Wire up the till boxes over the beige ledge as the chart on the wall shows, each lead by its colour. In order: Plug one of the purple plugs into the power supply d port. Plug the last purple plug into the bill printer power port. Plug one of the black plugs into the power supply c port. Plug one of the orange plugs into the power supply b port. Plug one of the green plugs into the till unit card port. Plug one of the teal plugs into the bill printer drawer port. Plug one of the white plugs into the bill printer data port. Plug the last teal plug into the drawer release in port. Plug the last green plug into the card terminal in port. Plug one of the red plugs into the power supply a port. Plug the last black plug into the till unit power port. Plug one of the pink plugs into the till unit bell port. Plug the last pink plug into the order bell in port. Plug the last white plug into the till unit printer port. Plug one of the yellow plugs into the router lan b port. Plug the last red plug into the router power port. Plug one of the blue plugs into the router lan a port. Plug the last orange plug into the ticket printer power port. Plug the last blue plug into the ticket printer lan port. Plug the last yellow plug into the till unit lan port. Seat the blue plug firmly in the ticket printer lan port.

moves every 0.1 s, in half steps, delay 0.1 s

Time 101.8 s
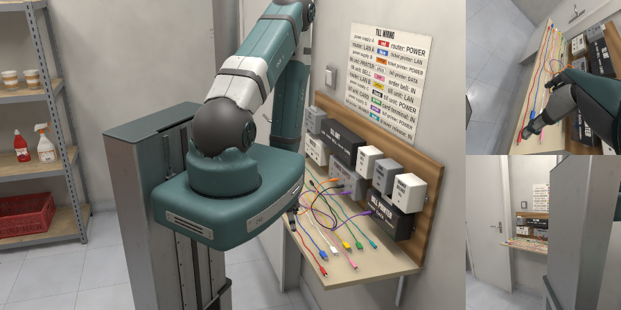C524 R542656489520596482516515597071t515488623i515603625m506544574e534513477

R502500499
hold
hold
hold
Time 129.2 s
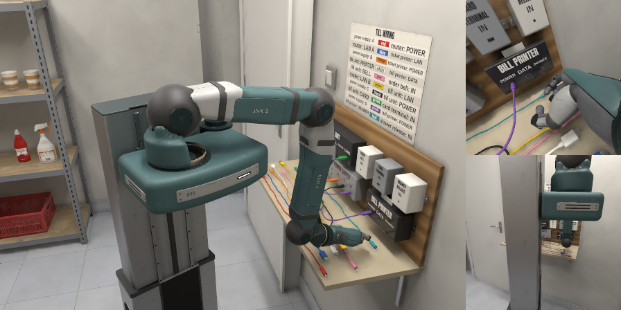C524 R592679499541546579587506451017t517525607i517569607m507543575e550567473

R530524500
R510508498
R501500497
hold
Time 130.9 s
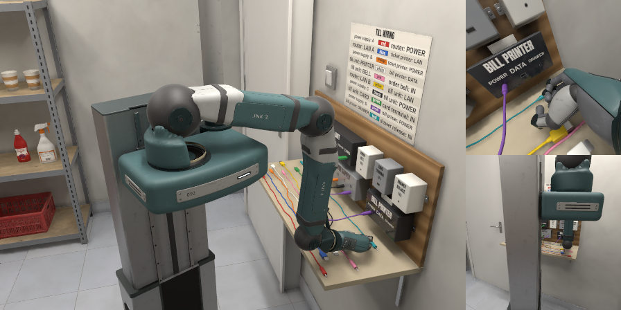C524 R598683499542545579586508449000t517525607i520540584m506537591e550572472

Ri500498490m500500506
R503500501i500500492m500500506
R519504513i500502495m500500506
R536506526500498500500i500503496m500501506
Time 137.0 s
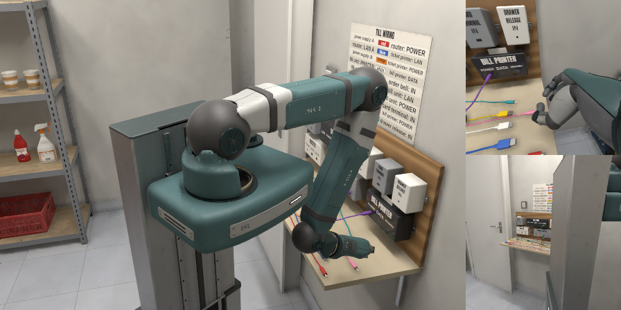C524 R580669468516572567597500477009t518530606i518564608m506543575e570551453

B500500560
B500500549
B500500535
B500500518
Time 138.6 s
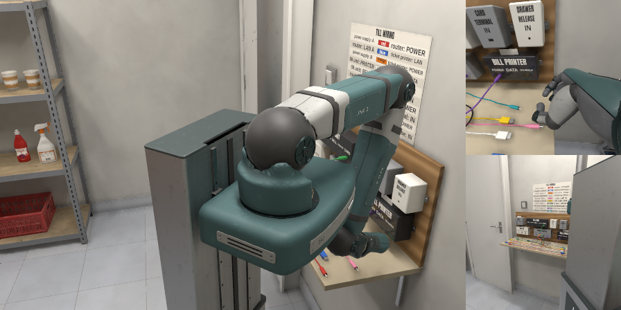C524 R591669471502572569600499497009t518530606i518564608m506543575e585551453

hold
hold
hold
R505512515491492500500
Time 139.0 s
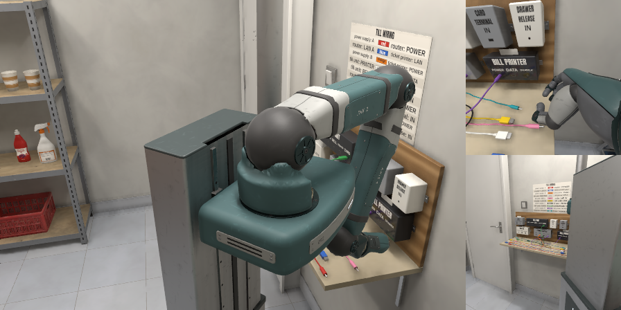C524 R591669470502572569600500497009t518530606i518564608m506543575e585551453

R511526530481484497500
R512530536477480497500
R513530538477480497500
R513530538477478497500
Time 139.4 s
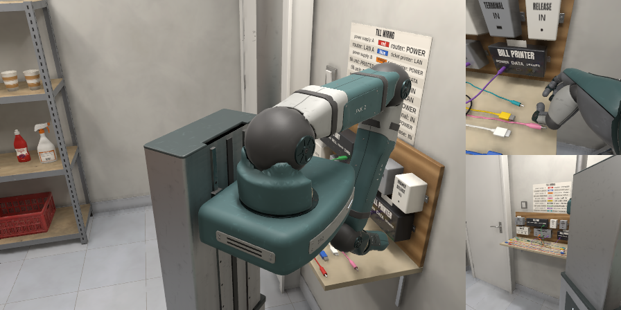C524 R593674475497579561600498507009t518530606i518564608m506543575e584550455

R512530536477478497500
R512530536478478499500
R511528535479480498500
R507518521487488499500
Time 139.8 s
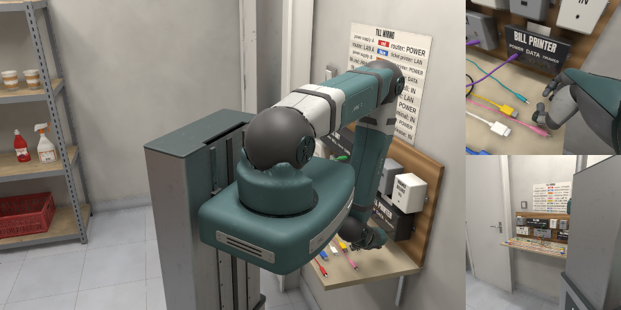C524 R595681483490589545597499523009t518530606i518564608m506543575e581549458

R502506505496496500500
hold
hold
R498506521510506502500
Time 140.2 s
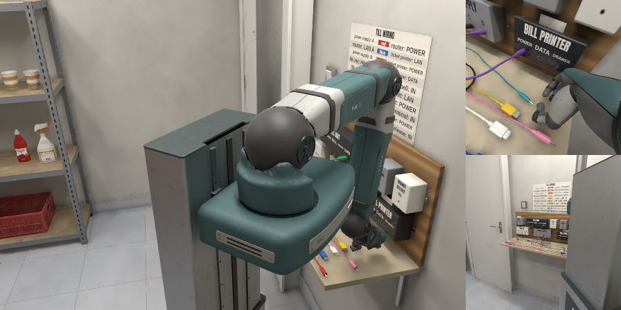C524 R596683486488591540596500529009t518530606i518564608m506543575e581549458

R496512541521510504500
R497516552527512506500
R496518550527512508500
R497524537520510506500
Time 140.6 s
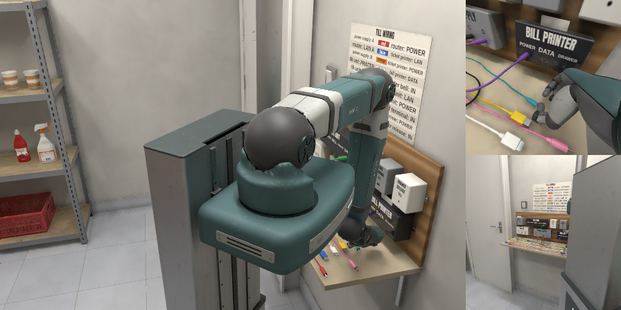C524 R595686495488584554598500522009t518530606i518564608m506543575e577557462

R498528521512506503500
R500526509
R499520503502500499500
R499514498
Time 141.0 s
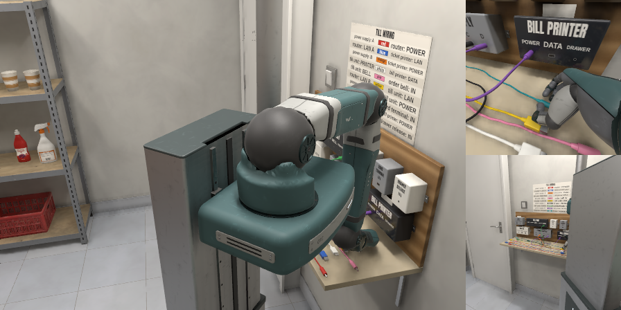C524 R595690499488579561598500518009t520530606i518564608m506543575e576563463

R501512497t497499501
Rt495499501
Rt494498501
Rt494498501
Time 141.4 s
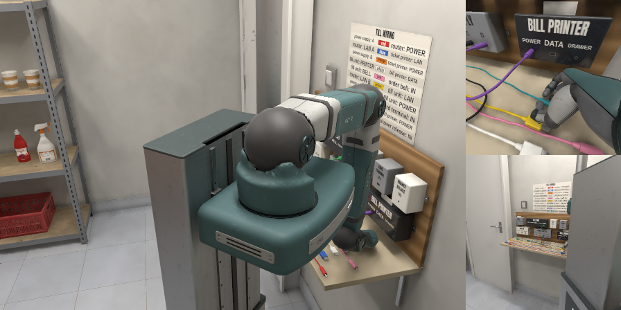C524 R595691500488579561598501518008t521531606i518564608m506543575e576563463

R504502494t494498502
R504492494t494497502
R504482494t494497502
R502478495
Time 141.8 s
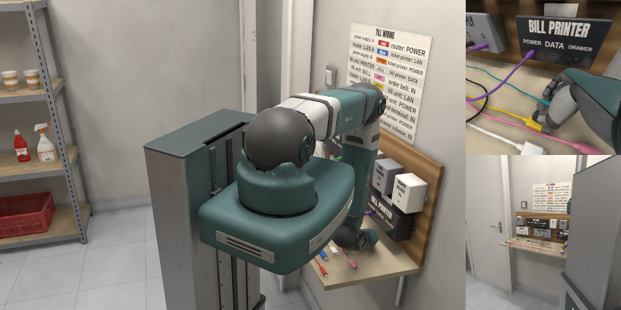C524 R594690500488579560598501518009t517530607i518564608m506543575e576562463

R503484497t501500500
Rt504501499
hold
hold
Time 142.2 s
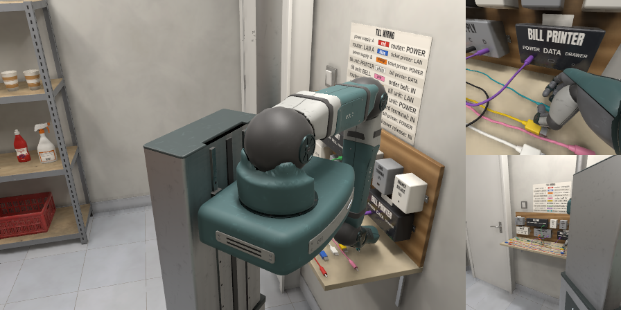C524 R595687499489579561598500518010t515529607i518564608m506543575e576559463

R500500511500498500500t501505500i500495500
R501500522
R501500526500496500500i500495500
R500502524t500502500
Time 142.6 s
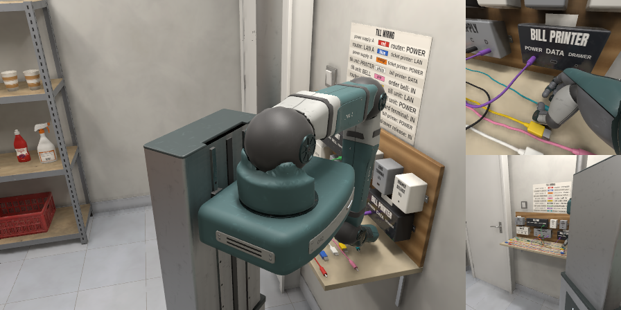C524 R595687502488579560598500520004t518533607i518560608m506543574e575559464

R499508518500498500500t500502500i500498500
R500512509
R500512504t500501498i501496498m500500499
R501510502t500501499i500499499m500501500
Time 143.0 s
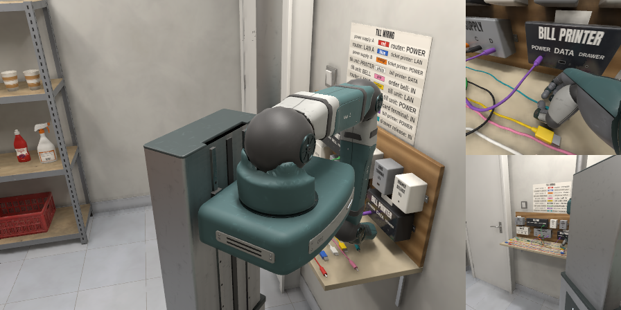C524 R595688505487579560598500521001t518535607i518558608m506543574e574561464

R500512500t500503498i501496498m500500499
R499514498t500500501i500501501m500500501
R499512498
R500508500t500499501
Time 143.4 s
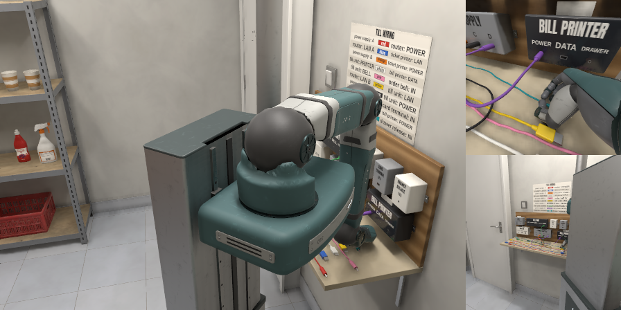C524 R595692505487579560598500521000t518537606i519556607m506543574e574564464

hold
hold
hold
R497502499t500496500i499504500
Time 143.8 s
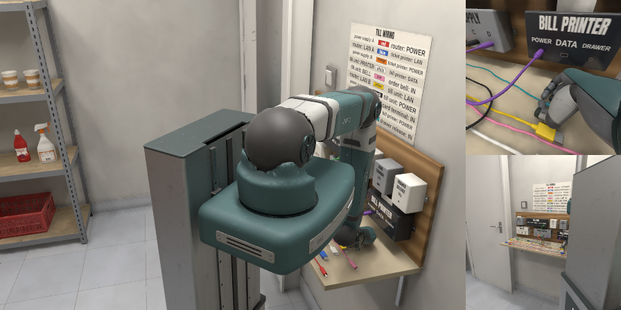C524 R595692505487579560598500521000t518536606i519557608m506543574e574565464

Rt499487500i498511500
R497502499500500500500
R497502499t499489500i499509500
R496502500i499506500
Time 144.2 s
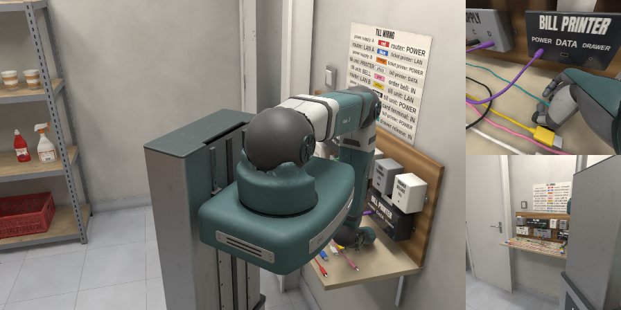C524 R595692505487579560598500521012t518527606i518565607m506543575e574565464

R495502498
R497502493t499500500i500499500
R500500485t500506499i501493498m500500497
R499500478500502500500t500512497i502488496
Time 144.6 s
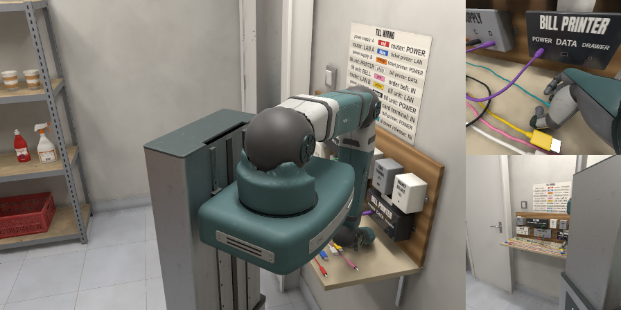C524 R594692505487579560598500521019t517522606i517570607m506543575e574565464

R498500477500502500500t501514496i502487495m500500497
R499500478500502500500t500498501i499505502m500500502
R499500483502502499500
R500500489t499491503
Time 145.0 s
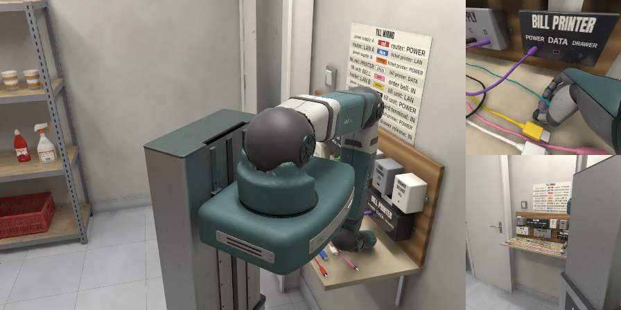C524 R594692500488579560598500520002t518534603i519559604m506543572e575565463

Rt499496501
Ri500501501
Rt500498501
R500500500500500500500t500498501
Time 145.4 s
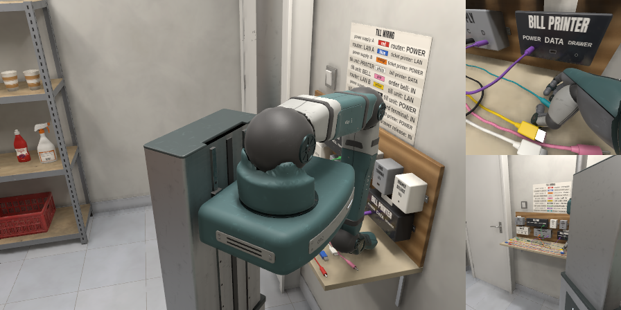C524 R594692499489579561598500519014t517526606i517568607m506543574e575565463

Rt500501500i500498499
R502500499t500507498i501493497m500500498
R504500500t501512496i502488495m500500497
R506500499500502500500t501513495i502488495m500500497
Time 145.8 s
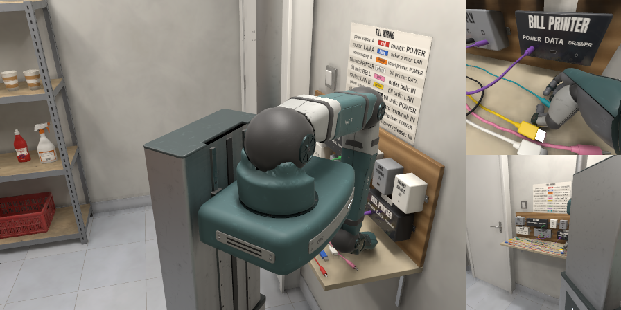C524 R594692499489579561598500519012t517528606i518565607m506543574e576565463

R504500500t501510496i501491497m500500497
Rt499494502i499503503m500500503
Rt499495502i499501502m500500501
Rt499494502i499502502m500501499
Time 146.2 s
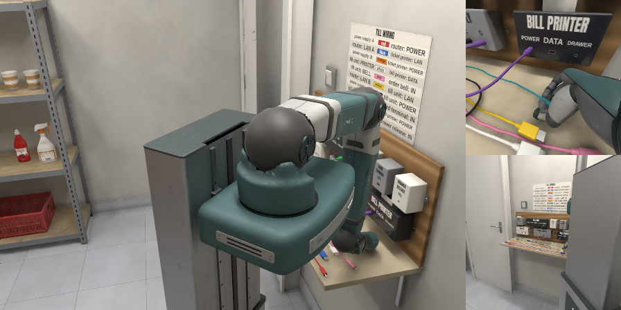C524 R595692499489579561598500518001t518535604i519559605m506543571e576565463

Rt500498502i499504502m500500502
Rt500499501m500500502
Rt500504501i500496501m500500503
Rt500505500i501495500
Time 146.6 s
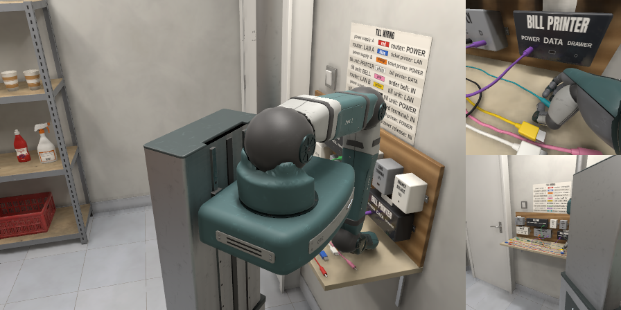C524 R595692499489579561598500518008t518530606i518563608m506543573e576565463

Ri501495500
Rt500503500i501495500
Rt500497500i500497500
Rt500499499i500498499m500500499
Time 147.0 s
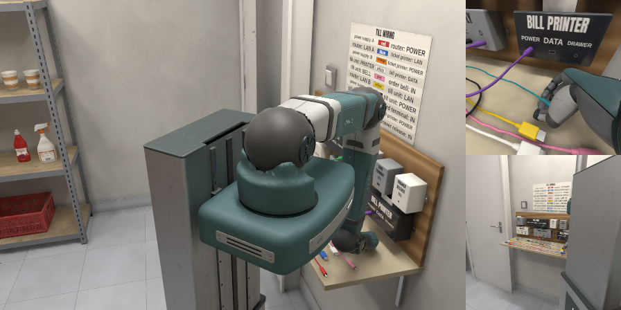C524 R595692499489579561598500518001t518534607i519558608m506544574e576565463

Ri500499498m500500497
Rt500503499i500498499
Rm500500497
Rm500500497
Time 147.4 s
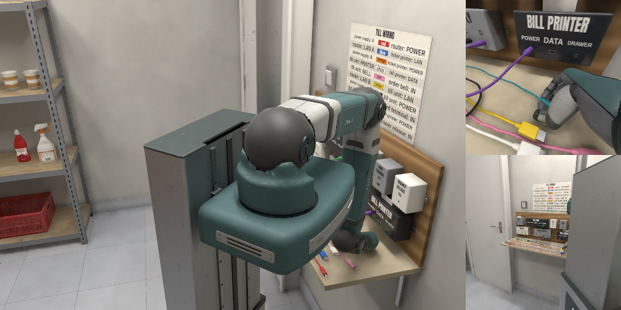C524 R595692499489579561598500518002t518533606i519556608m506544572e576565463

R500500500493496499500t500502499
R500500500483488497500
R500500500475482493500
R500498500473478492500
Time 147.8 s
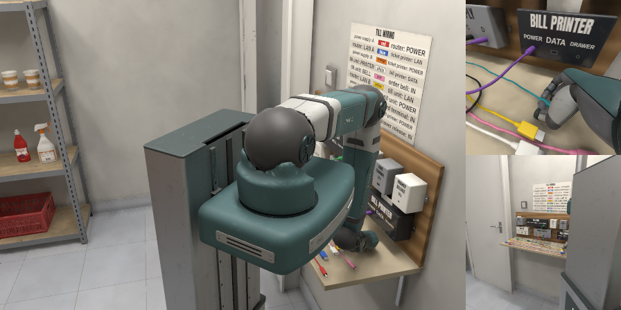C524 R595692499488582556597500522001t518534606i519556608m506544569e576563463

R499498503473476492500
R499500503474476492500
R501500502478476490500
R501500502478474490500
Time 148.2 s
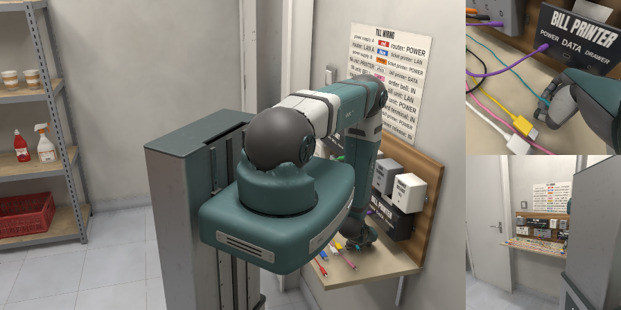C524 R595692498485592536592500539001t518534606i519556608m506544569e576557463

R501500502480474489500
R501498502482472488500
R500498500482472488500
R498500501484472488500
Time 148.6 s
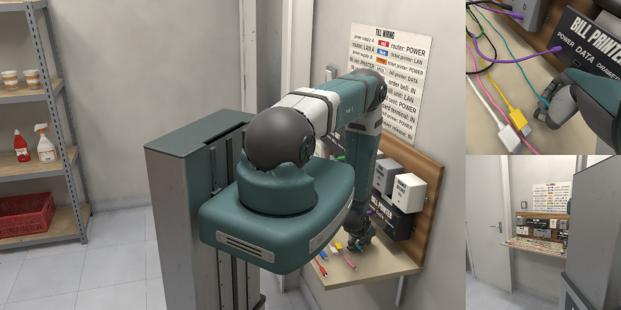C524 R595692498489598516581500559001t518534606i519556608m506544569e575554464

R498500501485472487500
R500500500485472485500
R501500502485470485500
R499500503486472484500
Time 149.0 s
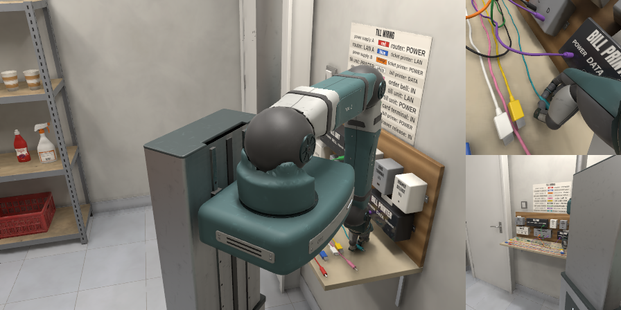C524 R595693497496600505569500573000t518534606i519556608m506544569e575553464

R498500501488472483500
R498500501488472483500
R498500501488472483500
R500500500490472483500
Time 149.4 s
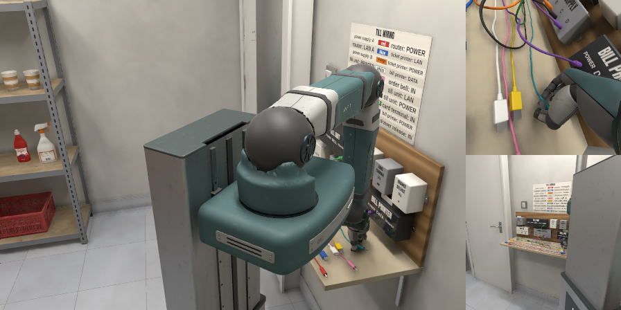C524 R596692497508600496552500586000t518534606i519556608m506544569e573552465

R500500500491472480500
R498500501493472479500
R498502501493472479500
R498502501493474479500
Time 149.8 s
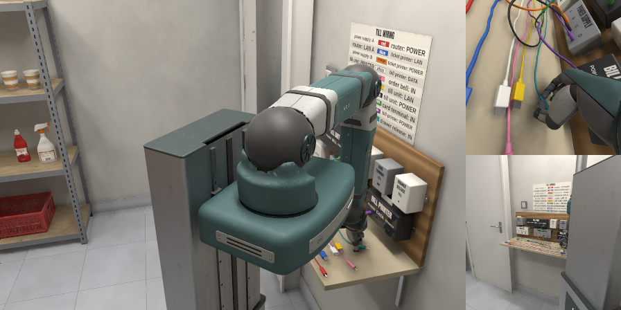C524 R596692498526596492530500595000t518534606i519556608m506544569e572553466

R499500498495474478500
R499502498496474476500
R499502498498480481500
hold
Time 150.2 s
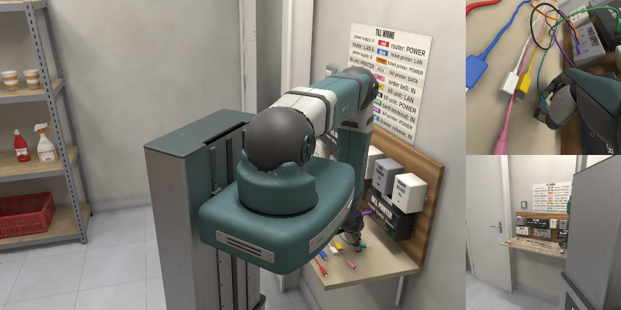C524 R597692498541591495513500599000t518534606i519556608m506544569e571554466

R500502500499498498500
hold
hold
R500500500500500500500
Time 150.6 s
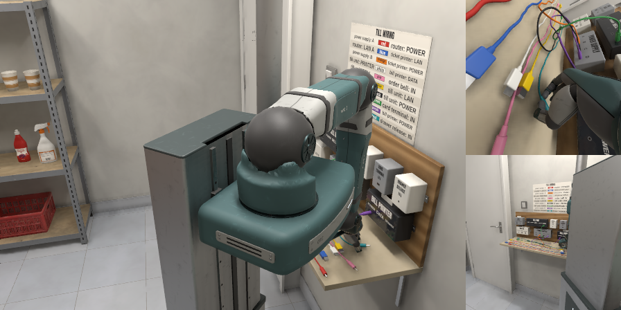C524 R597692498545589496508500600000t518534606i519556608m506544569e571555467

hold
hold
hold
Rt500501500
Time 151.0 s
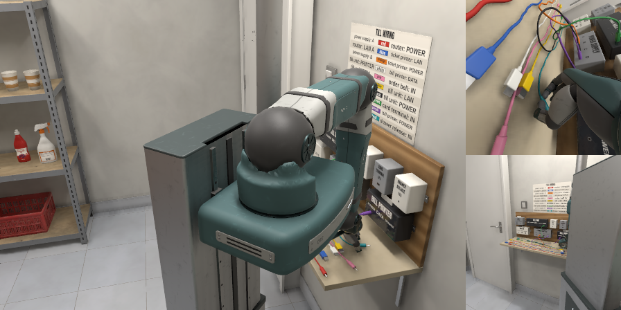C524 R597692498545589496508500600000t518534606i519556608m506544569e571555467

Rt500501500i500499500
R501502497t500498500i500502500
Rt500496501i500504500
Rt500495500i499505500
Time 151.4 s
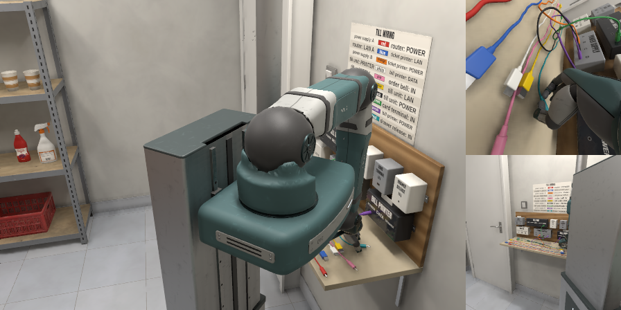C524 R597692498545589496508500600002t518533606i519557607m506544569e571555467

hold
hold
Rt500498500i500502501
hold
